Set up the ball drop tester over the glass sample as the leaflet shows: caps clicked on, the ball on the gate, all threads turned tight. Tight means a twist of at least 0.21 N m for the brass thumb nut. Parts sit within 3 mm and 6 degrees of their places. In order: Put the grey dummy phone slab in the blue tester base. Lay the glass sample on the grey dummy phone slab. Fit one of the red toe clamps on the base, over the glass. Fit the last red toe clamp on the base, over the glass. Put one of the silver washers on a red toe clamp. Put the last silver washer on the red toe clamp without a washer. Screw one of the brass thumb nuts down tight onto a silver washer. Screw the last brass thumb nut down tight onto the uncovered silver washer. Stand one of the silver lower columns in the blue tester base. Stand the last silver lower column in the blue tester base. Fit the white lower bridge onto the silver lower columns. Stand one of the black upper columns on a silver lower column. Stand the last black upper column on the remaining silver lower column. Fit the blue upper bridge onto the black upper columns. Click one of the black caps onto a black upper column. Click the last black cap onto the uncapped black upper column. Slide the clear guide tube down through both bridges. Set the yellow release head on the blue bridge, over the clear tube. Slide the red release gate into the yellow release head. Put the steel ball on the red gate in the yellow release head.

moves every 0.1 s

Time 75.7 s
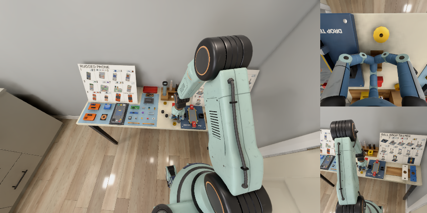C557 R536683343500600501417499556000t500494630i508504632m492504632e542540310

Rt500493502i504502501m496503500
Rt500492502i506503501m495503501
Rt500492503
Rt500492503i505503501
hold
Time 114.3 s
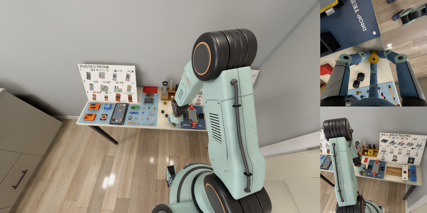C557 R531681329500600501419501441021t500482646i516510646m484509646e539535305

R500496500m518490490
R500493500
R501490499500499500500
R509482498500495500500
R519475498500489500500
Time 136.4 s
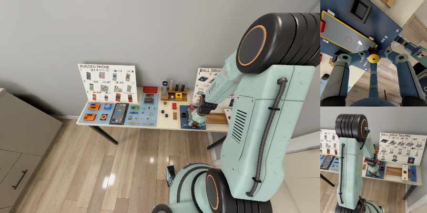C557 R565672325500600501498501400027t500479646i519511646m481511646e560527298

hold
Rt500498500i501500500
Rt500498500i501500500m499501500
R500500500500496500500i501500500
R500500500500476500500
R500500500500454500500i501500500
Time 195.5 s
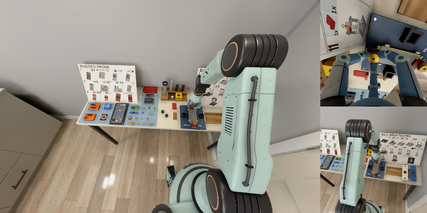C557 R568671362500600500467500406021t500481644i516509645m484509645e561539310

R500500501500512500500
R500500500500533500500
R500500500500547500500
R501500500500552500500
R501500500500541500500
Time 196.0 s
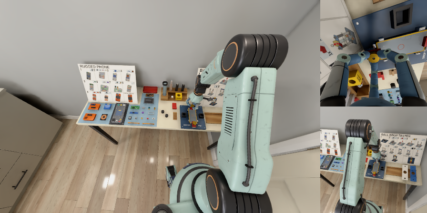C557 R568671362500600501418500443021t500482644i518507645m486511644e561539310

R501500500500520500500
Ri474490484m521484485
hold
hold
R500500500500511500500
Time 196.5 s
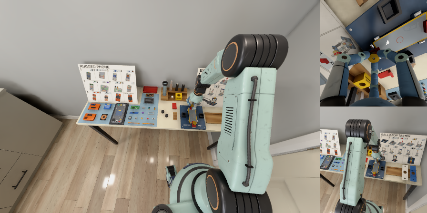C557 R568671362500600501409500458021t500482644i518507645m486511644e561539310

R500500500500522500500
R501500500500526500500
R501500500500526500500
R500500500500526500500i473491484m520482485
R500500500500526500500
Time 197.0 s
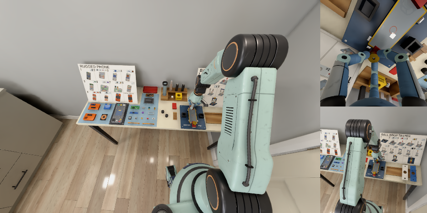C557 R568671362500600501400500503021t500482644i518507645m486511644e561539310

R500500500500526500500
R500499500500525500500
R500499500500516500500
Ri473493485
Ri472494485m518480486
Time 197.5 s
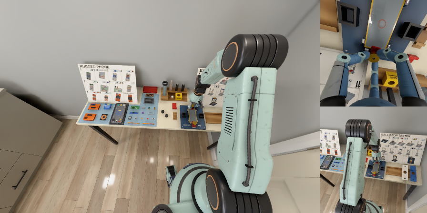C557 R568671362500600501407500535021t500481644i518506645m487512644e561539310

hold
R500500500500502500500
R500500500500512500500t500517490i471495484
R500500500500522500500
R500500500500526500500
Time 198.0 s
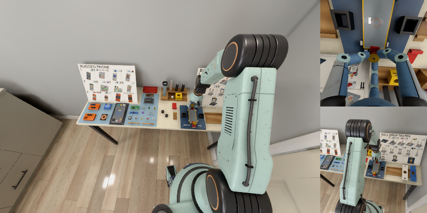C557 R568671362500600501416500554021t500481644i518506645m487511644e561539310

R500500500500527500500i471495484m517479485
R500499500500527500500
R500499500500527500500
R500500500500527500500i470497484m517478485
R500500500500525500500i470498484m516476485
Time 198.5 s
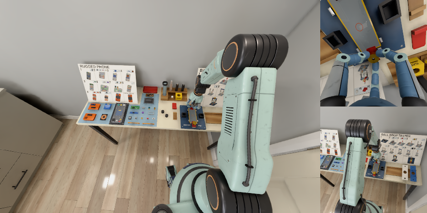C557 R568671362500600501452500588020t500482643i517504644m487514644e561539310

R501499501500516500500i471501485m516474484
Rm515472484
Ri471504486m514470484
hold
R501500501500502500500
R501500501500509500500t501518491i471506486m513468483
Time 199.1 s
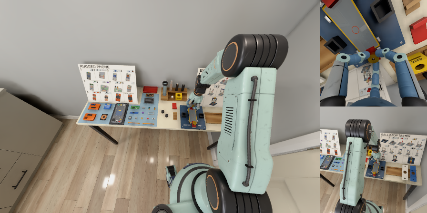C557 R568671362500600500460500592020t500482643i517503644m488515645e561539310

R501499501500514500500
R502499501500511500500t501518491i471507487m513467483
R502500500t501519490i475499487m512468483
Rt501520489i492489495
Rt501522488i501482498m519490489
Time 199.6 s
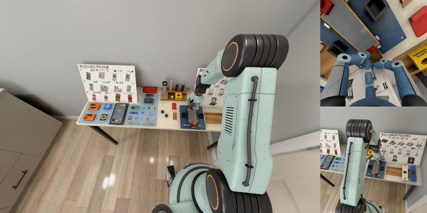C557 R568671361500600500474500597017t500483643i491515634m488489638e561540310

R498499502500498500500t500517492i501483498m518505495
R498495502500491500500t500511495i506486501m512509498
R498491501500484500500t500499499i519494507m498516505
R498487502501480500500t500491502i528505511m486521509
R499488502501481500500t500489503i524511510m484519509
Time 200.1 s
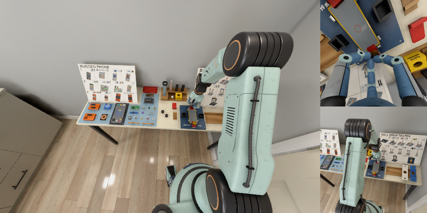C557 R568668362500600501456499590011t500482644i507508642m488501642e561537308

R500494501500488500500t500492502i516506505m488513505
hold
R500500500t500498500
hold
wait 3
R500501500
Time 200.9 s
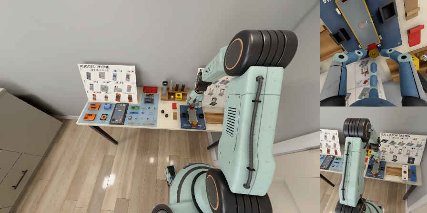C557 R568666362500600501447500585038t500473646i523514647m477514647e561536307

hold
hold
hold
R495490506500503500500t500502500i497498499m503498499
R488479513501507500500t500507498i491494497m509495497
R477473524502511500500t500502499i497498499m504498499
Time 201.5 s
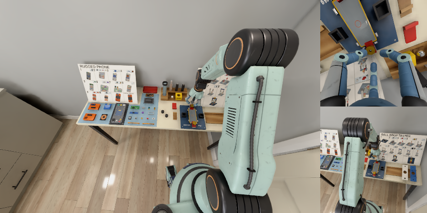C557 R565662364500600501451499587031t500475646i520512646m480512646e559535306

R468472536502514500500t500507498i492495497m508495497
R463474542502516500500t500498502i504502502m496502502
R461476545502517501500t500497502
R460478546502518501500
R461482546503517501500
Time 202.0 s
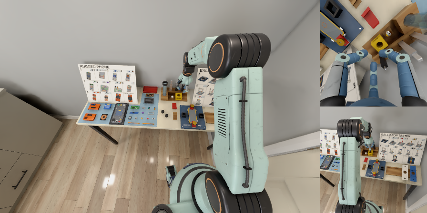C557 R546648387501600504480496598032t500475647i520512647m479512647e550540311

R461485546503516501500
R464489543503515501500
R473496533503512501500
R481502522502509501500
R491503511501505501500
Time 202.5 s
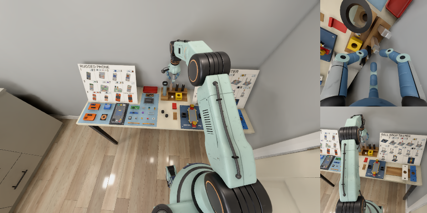C557 R530643407501600508505492600033t500475647i521512647m479512647e542557320

hold
hold
hold
R500510501501500500500
R500520502
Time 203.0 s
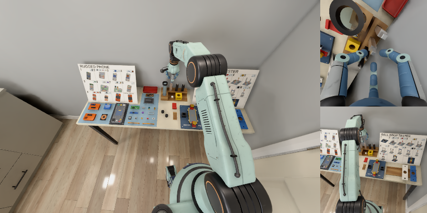C557 R529644408500600509506491599033t500475647i521512647m479512647e542559321

R500524501501500500500
R500522501
R500518500
R500514499
R500508500
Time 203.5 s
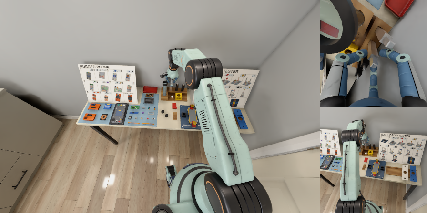C557 R529655409500600510506490599033t500475647i521512647m479512647e541563322

hold
hold
hold
Rt500506500i495497500m505497500
hold
Rt500506500i495497500m505497500
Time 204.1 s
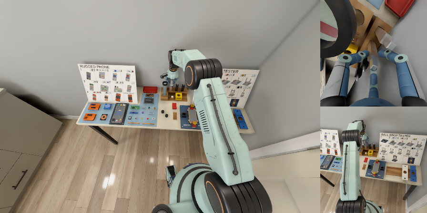C557 R529657409500600510506490599024t500480647i517510647m482510647e541564323

Rt500506500i495497500m505497500
Rt500502499i499499499m505497499
Rt500503498i496498498m504498498
Rt500506496i491495495m508495495
Rt500506497i492496496m506497496
R500498500t500505498m506497497
